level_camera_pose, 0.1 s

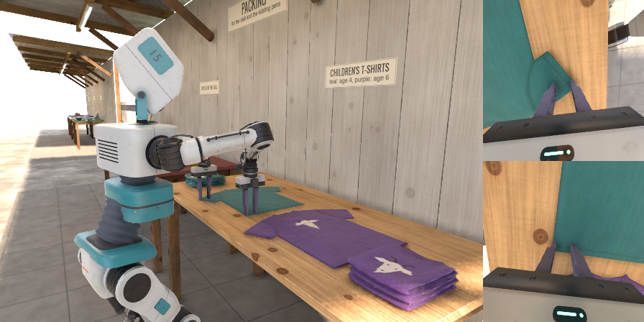R 41 492 1445, 1 100 0, 86 -1 50, 36. L -194 492 1678, 0 100 0, -87 0 -50, 36. Base. Camera 506, 0 18 98, 100 0 0
R510623611501600500586499550036 L451623670500600500413500450036 B500500500

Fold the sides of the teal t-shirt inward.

R510624611500600500586500550028 L451624670500600500413500450028
